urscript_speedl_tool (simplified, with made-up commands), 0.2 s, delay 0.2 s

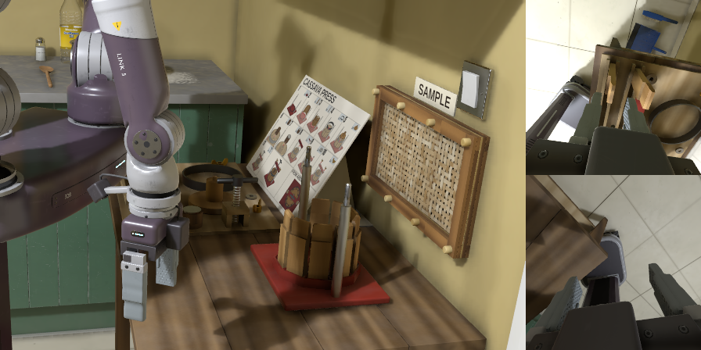R -119 481 866, 0 100 0, -26 0 -96, 94. L -316 463 1758, 0 100 -1, 96 0 27, 33. Base. Camera 624, 2 33 94, 100 -7 0

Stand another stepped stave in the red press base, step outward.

right: speedl(in_tool([0.000, 0.000, 0.000, 0.00, 0.00, 0.00]), a=5)
right: rq_move(0)
left: speedl(in_tool([0.000, 0.000, 0.000, 0.00, 0.00, 0.00]), a=5)
left: rq_move(166)
set_base([0.000, 0.000, 0.00])
